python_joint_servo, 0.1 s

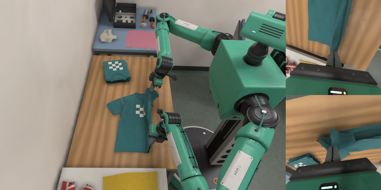R joints 88 42 -96 131 -112 85 -89, 461 -134 141, 26 0 -96, 0 100 0, 3. L joints 74 53 -88 133 58 -85 -10, 469 197 107, 31 0 -95, -95 1 -31, 3. Torso joints 628. Base. Camera 570 647 999, -5 -65 -76, -100 2 5
right.servo_j([1.537, 0.734, -1.680, 2.294, -1.949, 1.487, -1.554])
right.gripper.move(0.003)
left.servo_j([1.296, 0.929, -1.533, 2.321, 1.011, -1.490, -0.171])
left.gripper.move(0.003)
torso.move(0.628)
base.move(0.000, 0.000, 0.000)

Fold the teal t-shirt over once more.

right.servo_j([1.485, 0.734, -1.721, 2.328, -2.000, 1.471, -1.509])
right.gripper.move(0.000)
left.servo_j([1.248, 0.936, -1.562, 2.346, 0.956, -1.478, -0.143])
left.gripper.move(0.000)
